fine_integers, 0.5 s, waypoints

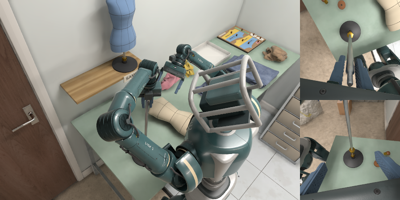R 391 -88 408, -20 74 -64, 94 33 8, 100. L 344 93 448, -1 1 -100, -60 -80 0, 22. Base. Camera -131 559 1201, 47 -48 -74, -68 -73 4
39129,-8839,40800,-13397,-19663,-7217,10000,34369,9321,44802,-29785,9894,128,2159,0,0,0

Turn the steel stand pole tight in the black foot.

39150,-8806,40824,-13399,-19664,-7216,10000,34400,9320,44796,-30570,-7060,44,2159,1,-7,0
